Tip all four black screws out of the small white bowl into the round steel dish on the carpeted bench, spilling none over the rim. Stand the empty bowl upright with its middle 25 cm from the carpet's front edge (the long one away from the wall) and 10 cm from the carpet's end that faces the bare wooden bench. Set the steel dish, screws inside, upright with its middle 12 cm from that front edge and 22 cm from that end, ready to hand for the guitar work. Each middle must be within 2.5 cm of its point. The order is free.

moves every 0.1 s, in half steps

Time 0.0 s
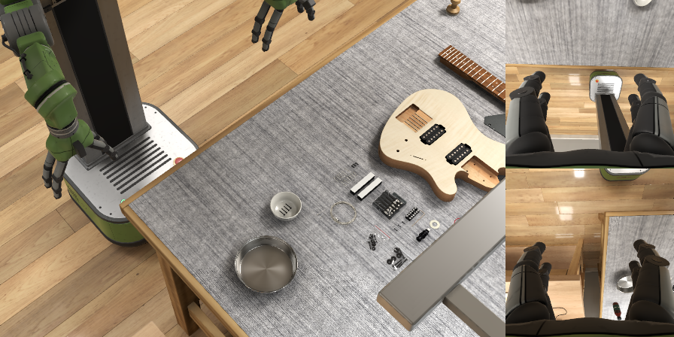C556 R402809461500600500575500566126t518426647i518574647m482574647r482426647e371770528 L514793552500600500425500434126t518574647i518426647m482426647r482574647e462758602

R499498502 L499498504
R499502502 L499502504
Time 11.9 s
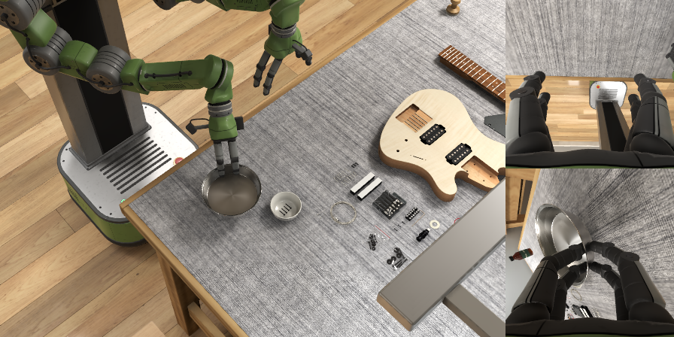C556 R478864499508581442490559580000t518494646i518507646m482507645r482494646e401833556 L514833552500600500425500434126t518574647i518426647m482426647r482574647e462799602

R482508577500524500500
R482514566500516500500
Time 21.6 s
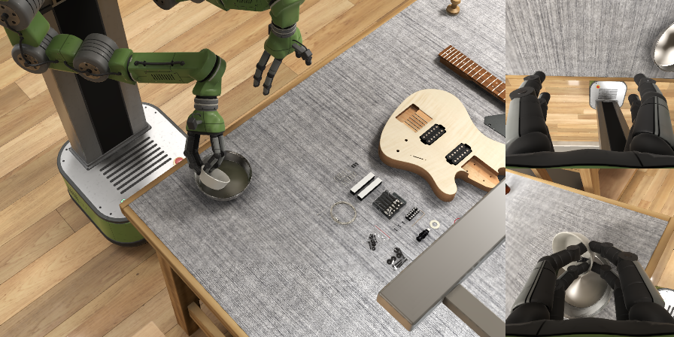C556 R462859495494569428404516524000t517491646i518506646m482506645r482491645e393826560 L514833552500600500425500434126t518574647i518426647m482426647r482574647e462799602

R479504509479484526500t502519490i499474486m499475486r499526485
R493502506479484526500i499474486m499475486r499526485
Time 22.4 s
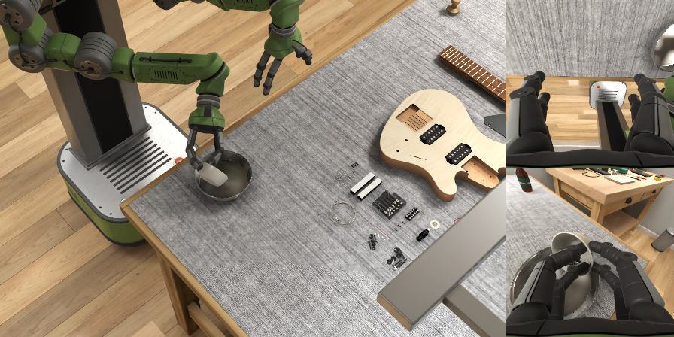C556 R463858497492538408402482501000t518492646i518506646m482506646r482491645e391830566 L514833552500600500425500434126t518574647i518426647m482426647r482574647e462799602

R506498507476486523500i498474485m498475486r498526485
R507496509475486521500i498474485m498475486r498526485
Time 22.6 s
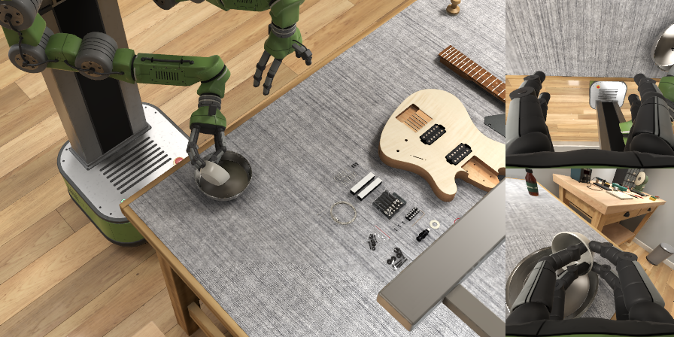C556 R464858497494529405404473498000t518492646i518506646m482506646r482491645e391831566 L514833552500600500425500434126t518574647i518426647m482426647r482574647e462799602

R505498510473486520500i498474485m498475486r498526485
R503500510473486522500i498474485m498475486r498526485
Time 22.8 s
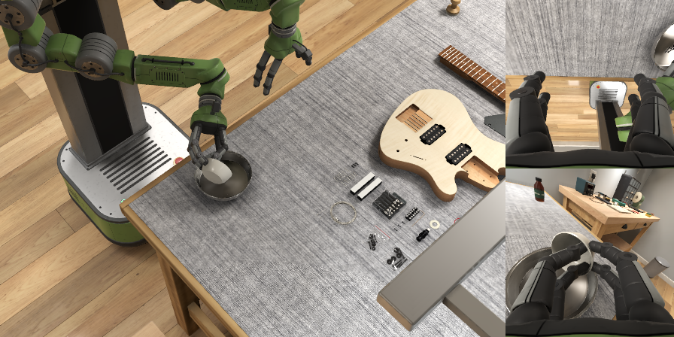C556 R465858498497519402406465496000t518492646i518506646m482506646r482491645e391833567 L514833552500600500425500434126t518574647i518426647m482426647r482574647e462799602

R503500510473486522500i498474485m498475486r498526485
R505498510474488518500i498474485m498475486r498526485e492524503
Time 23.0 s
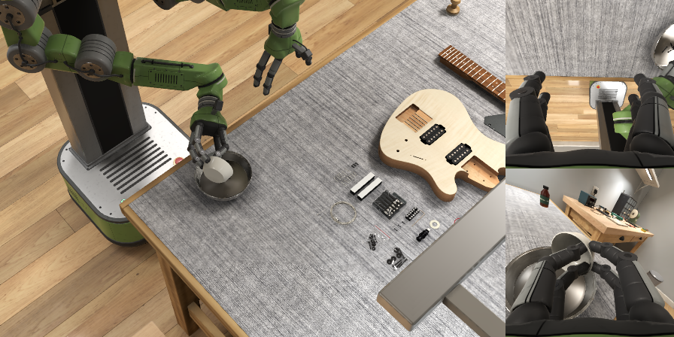C556 R466857499501509400410457495000t518492646i518506646m482506646r482491645e390835568 L514833552500600500425500434126t518574647i518426647m482426647r482574647e462799602

R502500507483492511500i498474485m498475486r498526485e495520502
Ri498474485m498475486r498526485
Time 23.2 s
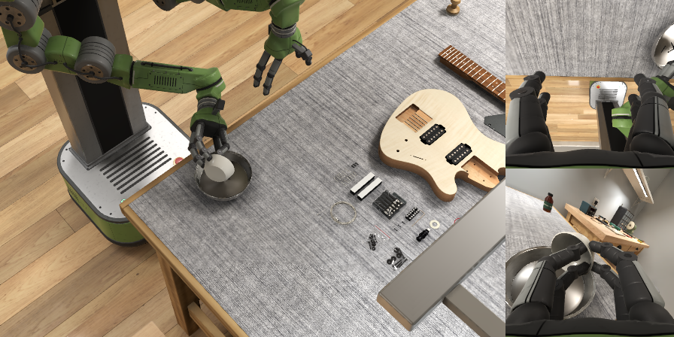C556 R466858500504502400412452496000t518492646i518506646m482506646r482492645e389838568 L514833552500600500425500434126t518574647i518426647m482426647r482574647e462799602

Ri498474485m498475486r498526485
Ri498474485m498475486r498526485
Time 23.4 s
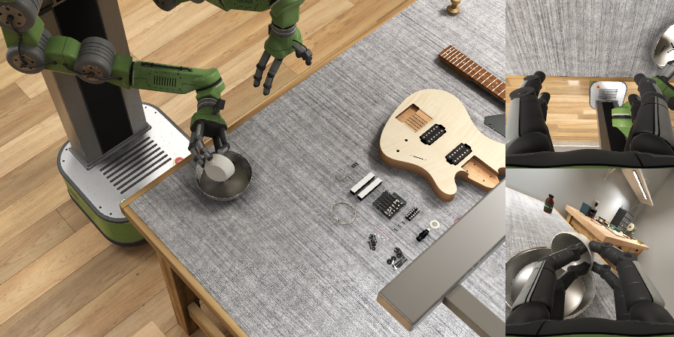C556 R466857500504502400412452496000t518492646i518506646m482506646r482492645e389838568 L514833552500600500425500434126t518574647i518426647m482426647r482574647e462799602

Ri498474485m498475486r498526485
Ri498474485m498475486r498526485
Ri498474485m498475486r498526485
Ri498474485m498475486r498526485
Ri498474485m498475486r498526485
Ri498474485m498475486r498526485
Ri498474485m498475486r498526485
Ri498474485m498475486r498526485
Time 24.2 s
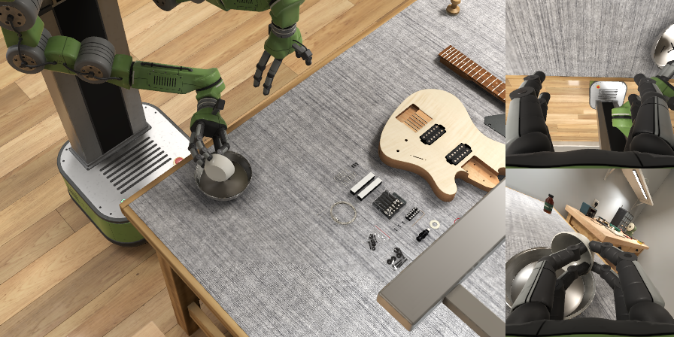C556 R466857500504502400412452496000t518492646i518506646m482506646r482492645e389837568 L514833552500600500425500434126t518574647i518426647m482426647r482574647e462799602

R498498499508504495500i498474485m498475486r498526485
R498496499520508486500i498474485m498475486r498526485
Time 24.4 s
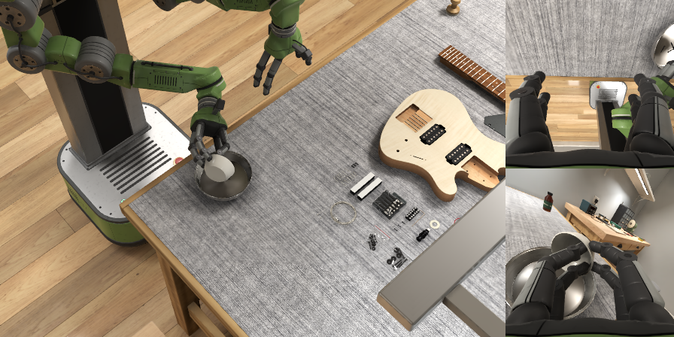C556 R466857500502506400411455495000t518492646i518506646m482506646r482492645e389837568 L514833552500600500425500434126t518574647i518426647m482426647r482574647e462799602

R498494499527510480500i497474485m498475486r498526485
R498494499529512479500i497474485m497475486r498526485
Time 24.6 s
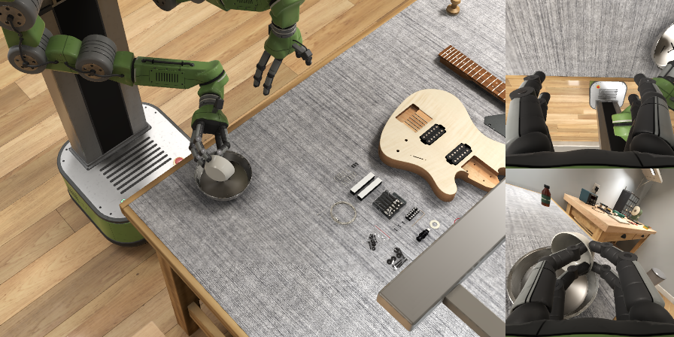C556 R466858500499517401407462495000t518492646i518506646m482506646r482492645e390835568 L514833552500600500425500434126t518574647i518426647m482426647r482574647e462799602

R500494494529512479500i497474485m497475486r497526485
R499494487528512476500i497474485m497475486r497526485
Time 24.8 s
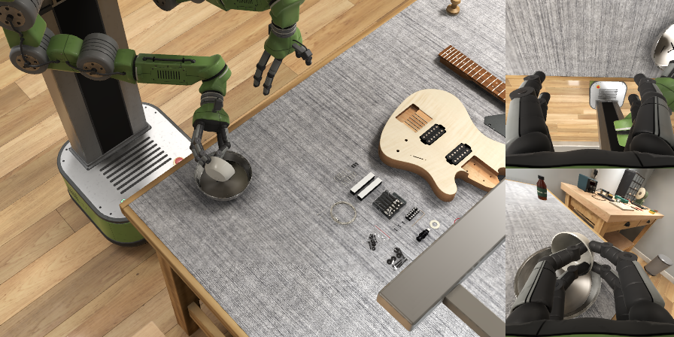C556 R466857499496528404405471495000t518492646i518506646m482506646r482492645e392833567 L514833552500600500425500434126t518574647i518426647m482426647r482574647e462799602

R498494478526512476500i497474485m497475486r497526485
R499494470526512476500i497474485m497475486r497526485
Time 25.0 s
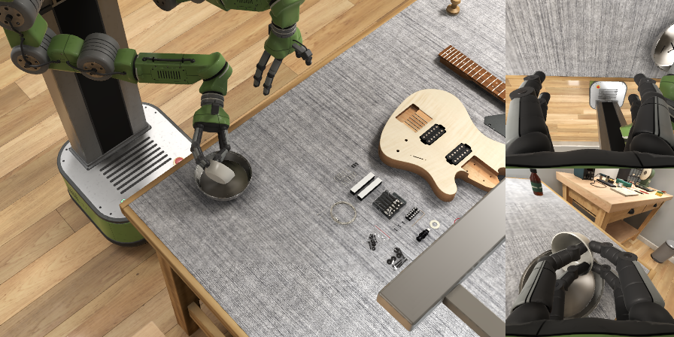C556 R466857496495538407402480497000t518492646i518506646m482506646r482492645e393832566 L514833552500600500425500434126t518574647i518426647m482426647r482574647e462799602

R499494463526512476500i497474485m497475486r497526485
R497492456526514476500i497474485m497475486r497526485
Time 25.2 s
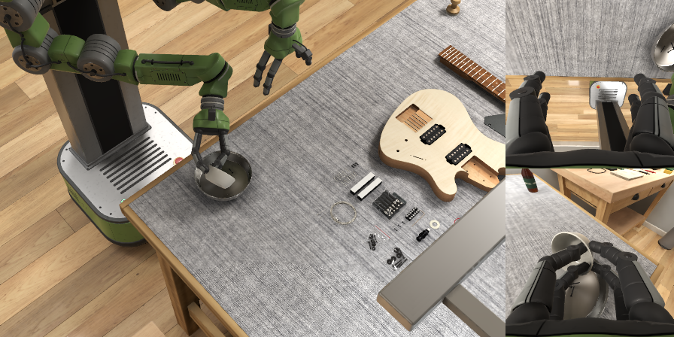C556 R467857492494547412401489501000t518492646i518506646m482506646r482492645e394830563 L514833552500600500425500434126t518574647i518426647m482426647r482574647e462799602

R498494450526514476500i497474485m497475486r497526485
R498494448524514475500i497474485m497475486r497526485
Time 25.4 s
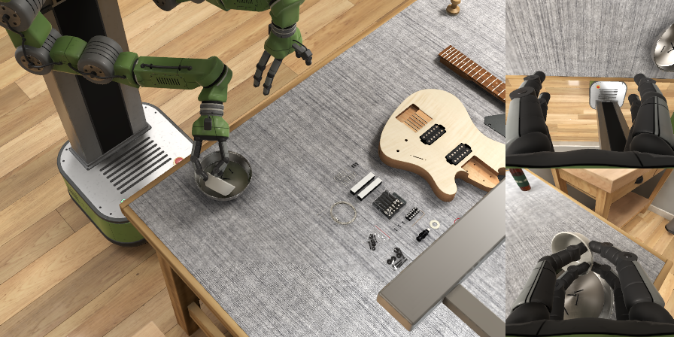C556 R467857486494556418400498506000t518492646i518506646m482506646r482492645e396828560 L514833552500600500425500434126t518574647i518426647m482426647r482574647e462799602

R497496445523514474500t503519489i497474485m497475486r497526485
R498496444523514472500i497474485m497476486r497526485
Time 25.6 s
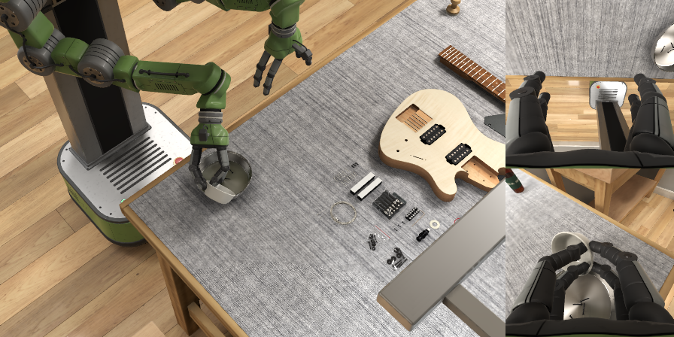C556 R467857480496564423401507512000t518492646i518506646m482506646r482491645e397827556 L514833552500600500425500434126t518574647i518426647m482426647r482574647e462799602

R498496444523514472500i497474485m497476486r497526485
R497496445523514472500i497474485m497476486r497526485
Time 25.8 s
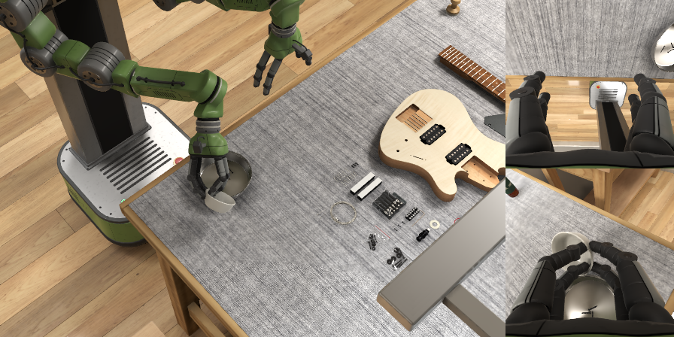C556 R467857474498571429403516518000t518492646i518506646m482506646r482491645e398825551 L514833552500600500425500434126t518574647i518426647m482426647r482574647e462799602

R496496447521514472500i497474485m497476486r497526485
R498496450521514474500i497474485m497476486r497526485
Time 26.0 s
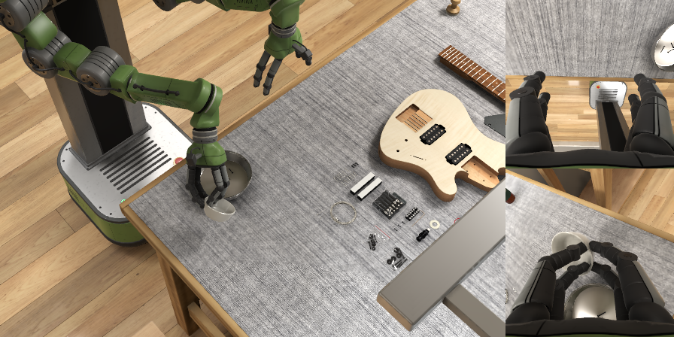C556 R467857468502576436406524525000t518492646i518506646m482506646r482491645e399824547 L514833552500600500425500434126t518574647i518426647m482426647r482574647e462799602

R497498456521514474500i497474485m497476486r497526485
R498500461521516472500i497474485m497476486r497526485
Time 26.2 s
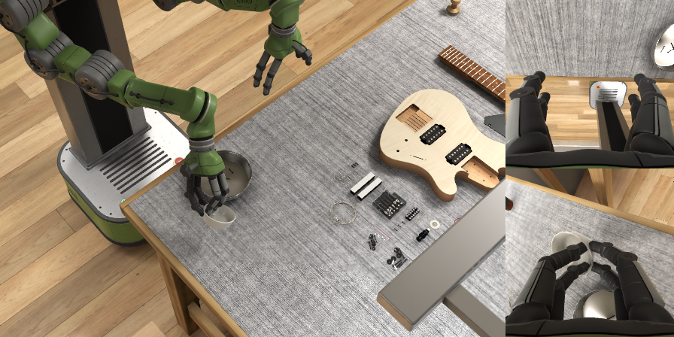C556 R467858464506581442411530533000t518492646i518506646m482506646r482491645e399822542 L514833552500600500425500434126t518574647i518426647m482426647r482574647e462799602

R496506466519516471500i497474485m497476486r497526485
R495510473519516471500i497474485m497476486r497526485
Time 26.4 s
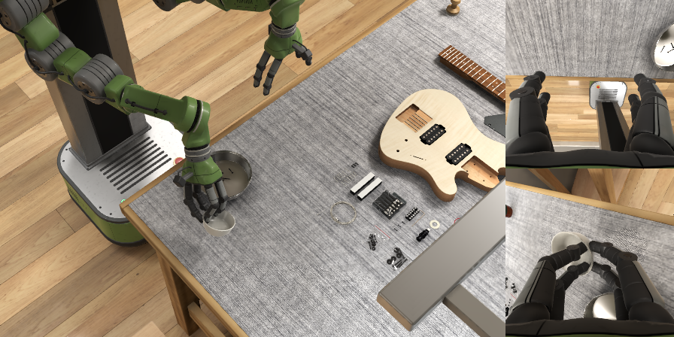C556 R467859460512584448417537541000t518492646i518506646m482506646r482491645e399822538 L514833552500600500425500434126t518574647i518426647m482426647r482574647e462799602

R496518483518514470500i497474485m497476486r497526485
R497526492518514470500i497474485m497476486r497526485
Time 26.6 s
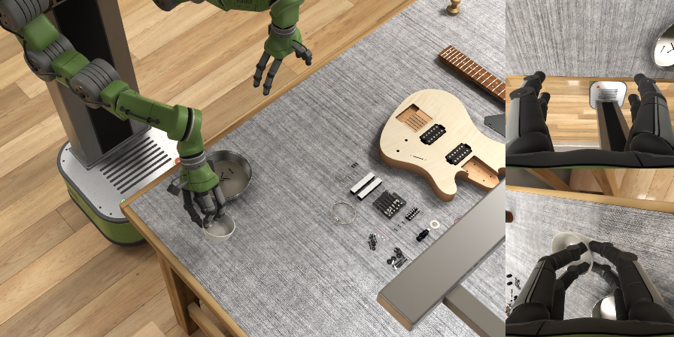C556 R467861459518586453424543549000t518492646i518506646m482506646r482491645e397823536 L514833552500600500425500434126t518574647i518426647m482426647r482574647e462799602

R495534496519516471500i497474485m497476486r497526485
R496540499518516470500i497474485m497476486r497526485
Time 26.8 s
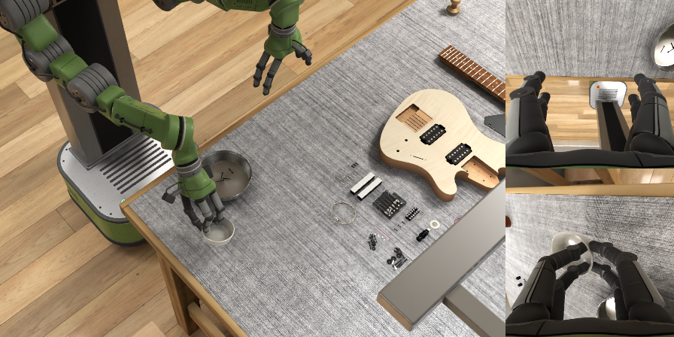C556 R467865458525587458432547557000t518492646i518506646m482506646r482491645e395826534 L514833552500600500425500434126t518574647i518426647m482426647r482574647e462799602

R497542501514514473500i497474485m497476486r497526485
R496540500512512481500i497474485m497476486r497526485
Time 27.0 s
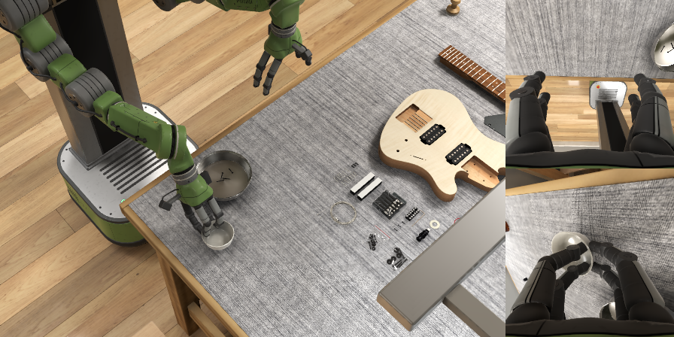C556 R467870458531587461440550562000t518492646i518506646m482506646r482491645e392830534 L514833552500600500425500434126t518574647i518426647m482426647r482574647e462799602

R497530501507508488500i497474485m497476486r497526485
R497526501i497474485m497476486r497526485
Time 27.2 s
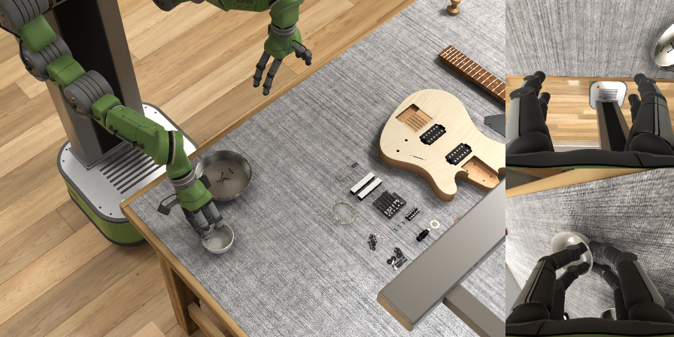C556 R467874458533586462443550565000t518492646i518506646m482506646r482491645e391832534 L514833552500600500425500434126t518574647i518426647m482426647r482574647e462799602

R499516502501500498500t501510496i498486494m498487494r498514494
Rt500499500i500499500m500499500r500501500
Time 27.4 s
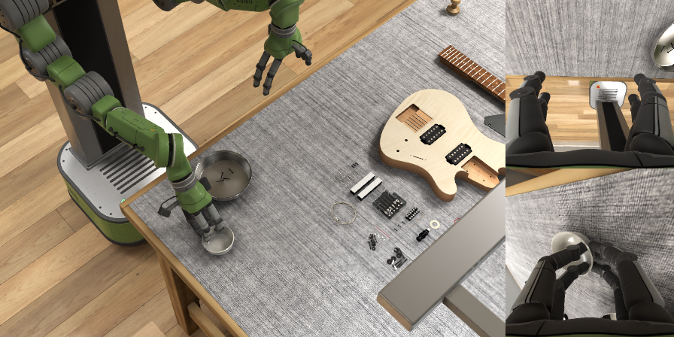C556 R467875458533587463443550565000t518491646i518506647m482506646r482491646e391833534 L514833552500600500425500434126t518574647i518426647m482426647r482574647e462799602

R497500501i500501500m500501500r500499500
Rt500499500i500502500m500501500r500499500
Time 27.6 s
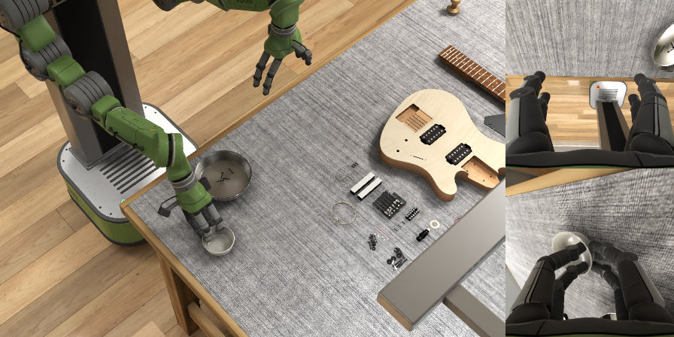C556 R467875458533586462443550565002t518489646i518507647m482507646r482489646e391833534 L514833552500600500425500434126t518574647i518426647m482426647r482574647e462799602

Rt501499499i500502499m500502499r500499499
Rt501498499i500503499m500503499r500499499
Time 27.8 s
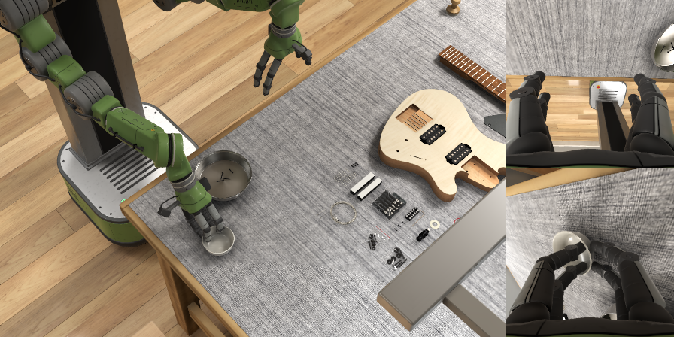C556 R467876458533586463443550565004t518488646i518508647m482508646r482488646e391833534 L514833552500600500425500434126t518574647i518426647m482426647r482574647e462799602

Rt501492500i500511500m500511500r500492500
Rt500490500m500510501r500490500
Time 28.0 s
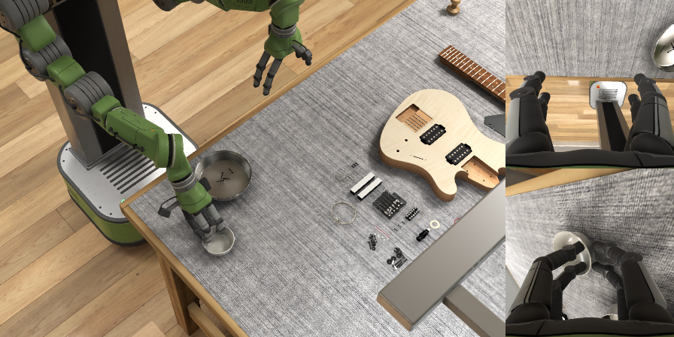C556 R467876458533587463443550565013t519484646i518513646m482513645r482485646e390833534 L514833552500600500425500434126t518574647i518426647m482426647r482574647e462799602

hold
Rt500499501r500498501
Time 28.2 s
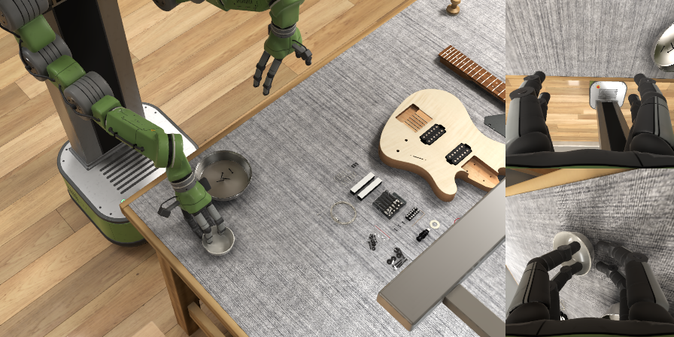C556 R467876458533587463443550565024t518479646i518518647m482518646r482479646e390833534 L514833552500600500425500434126t518574647i518426647m482426647r482574647e462799602

hold
hold
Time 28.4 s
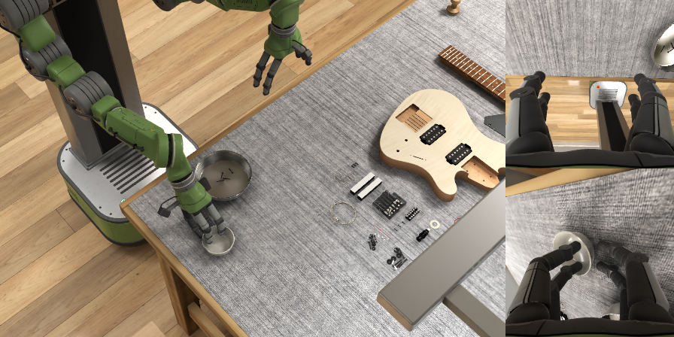C556 R467876458533587463443550565022t518481647i518519647m482518646r482480647e390833534 L514833552500600500425500434126t518574647i518426647m482426647r482574647e462799602

R499498502t500501500
hold
R499498502
hold
R499498502
hold
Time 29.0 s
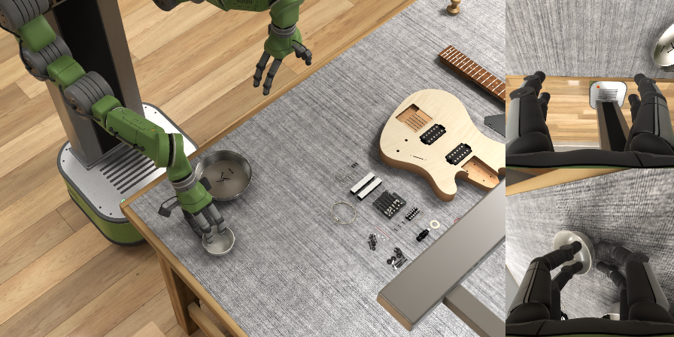C556 R467876458533586463443550565022t518481647i518519647m482518646r482481647e391833534 L514833552500600500425500434126t518574647i518426647m482426647r482574647e462799602

R497496503
R493484506
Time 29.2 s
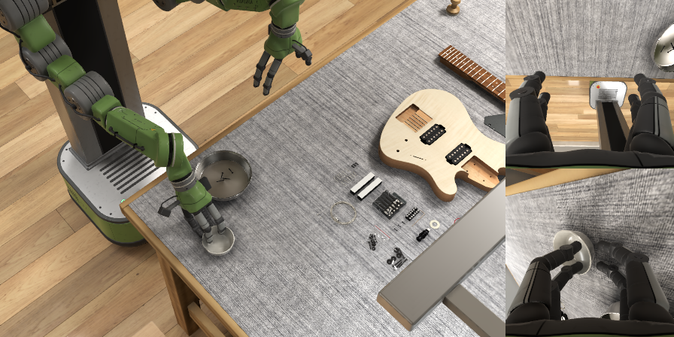C556 R467875459533587463443550565022t518481647i518519647m482518646r482481647e391833535 L514833552500600500425500434126t518574647i518426647m482426647r482574647e462799602

R489468511
R485452516
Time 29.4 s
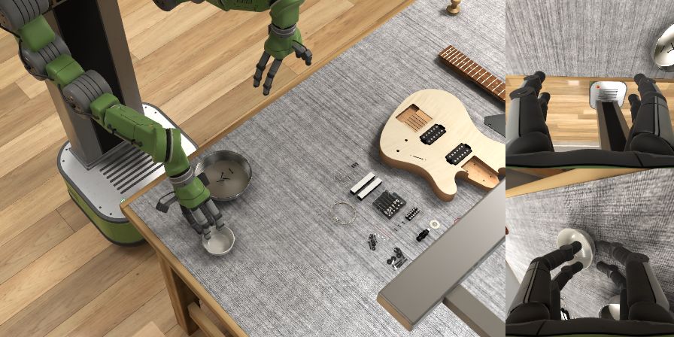C556 R466871460533586462443550565022t518481647i518519647m482518646r482481647e390833535 L514833552500600500425500434126t518574647i518426647m482426647r482574647e462799602

R485440518t500498500i500502500m500503501r500498500
R483430517t500492500i500508500m500509501r500492500
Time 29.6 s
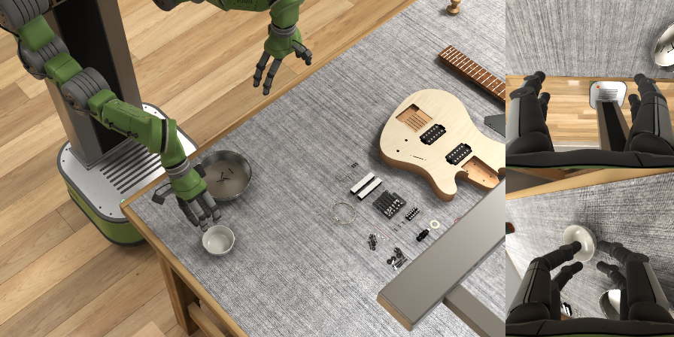C556 R464864462534586462443551565024t518480647i518520647m482520647r482480647e389831536 L514833552500600500425500434126t518574647i518426647m482426647r482574647e462799602

R485422518t500498500i500502500m500503500r500498500
R487426512t500494500i500506500m500506500r500494500
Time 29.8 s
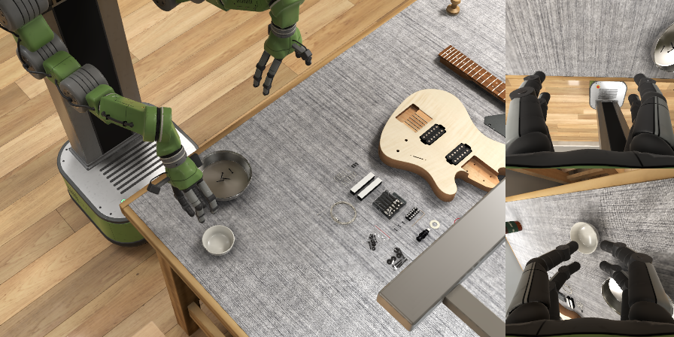C556 R463855464534586462443551565031t518477647i518523647m482523647r482476647e389829537 L514833552500600500425500434126t518574647i518426647m482426647r482574647e462799602

R491440507t500491500i500509500m500509500r500491500
R494466504t500485500i500515500m500515500r500486500e503474497
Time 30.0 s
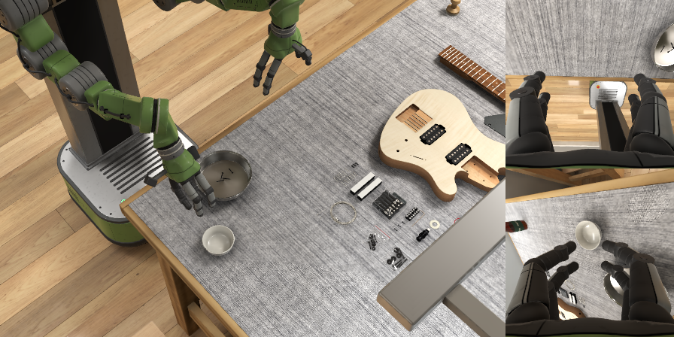C556 R462850464534586462443551565042t518470647i518528647m482528647r482471647e389826536 L514833552500600500425500434126t518574647i518426647m482426647r482574647e462799602

Rt500483500i500518500m500518500r500483500
R499498502t500483500i500519500m500519500r500482500
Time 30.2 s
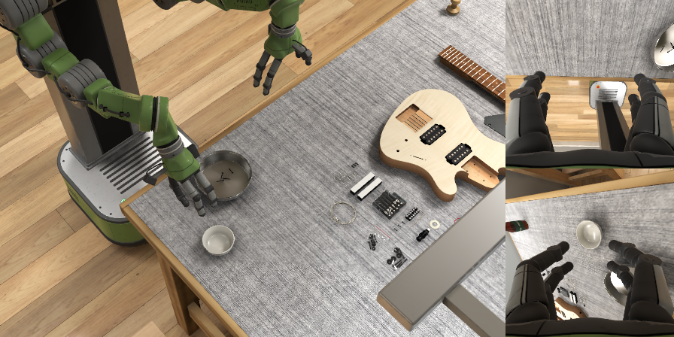C556 R462849464533586462443550565063t518460647i518539647m482539647r482461647e389824537 L514833552500600500425500434126t518574647i518426647m482426647r482574647e462798602

Rt500483500i500519500m500519500r500481500
Rt500485499i500516499m500516499r500483499
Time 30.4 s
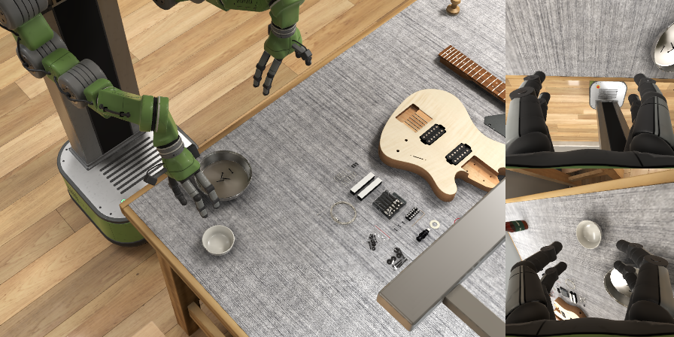C556 R462849464533587463443550565085t518449647i518551647m482551647r482450647e389824537 L514833552500600500425500434126t518574647i518426647m482426647r482574647e462799602

hold
hold
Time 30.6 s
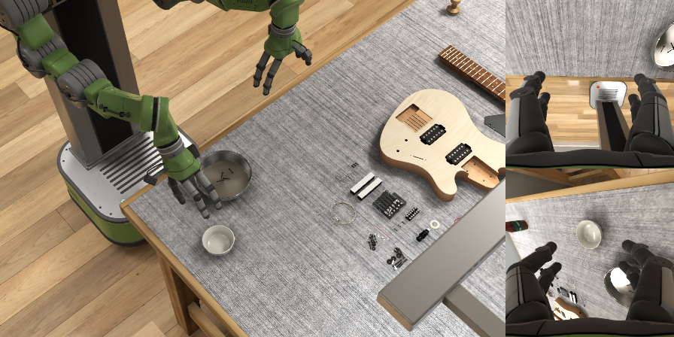C556 R462849464533587463443550565098t518443646i518557647m482557647r482443647e389824537 L514833552500600500425500434126t518574647i518426647m482426647r482574647e462799602

Ri500502500m500502500r500498500
hold
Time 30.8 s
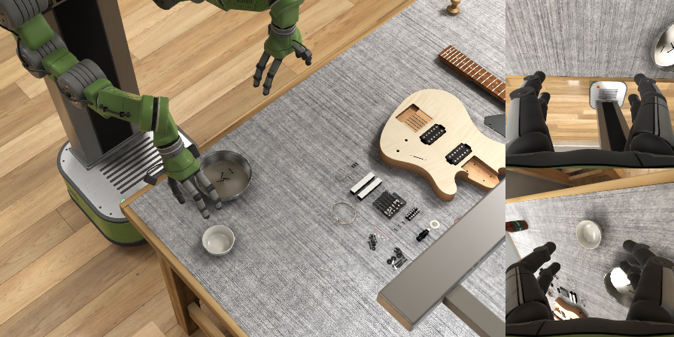C556 R462849464533586463443550565100t518442646i518558646m482558646r482442646e389824537 L514833552500600500425500434126t518574647i518426647m482426647r482574647e462799602

hold
hold
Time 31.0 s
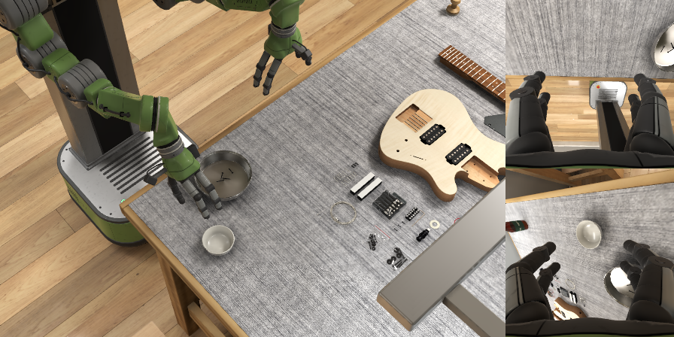C556 R462849464533586463443550565100t518442646i518558647m482558647r482442647e389824537 L514833552500600500425500434126t518574647i518426647m482426647r482574647e462799602

hold
hold
